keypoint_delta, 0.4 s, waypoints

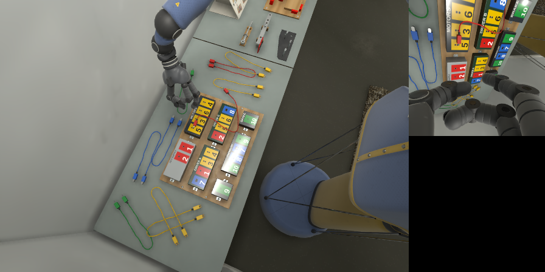R -117 898 432, 24 81 -54, 89 -41 -21, 0, tips 0 -21 166, 15 18 178, -15 -26 118. Base. Camera 2005, -5 95 32, 100 5 0

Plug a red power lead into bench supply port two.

R512497514499502501506498500t500500500i500500500m500501500 B500499500
